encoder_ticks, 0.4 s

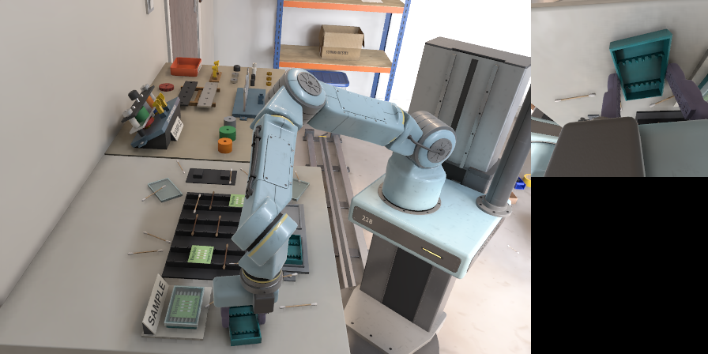R joints -150 -66 -117 79 -84 84 -37, 672 4 20, 1 0 -100, 77 -64 1, 51. Torso joints 536. Camera 1060 328 639, -64 -54 -54, -67 74 5
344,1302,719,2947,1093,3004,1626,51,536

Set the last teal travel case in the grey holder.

382,1347,742,2997,1111,3016,1643,48,536
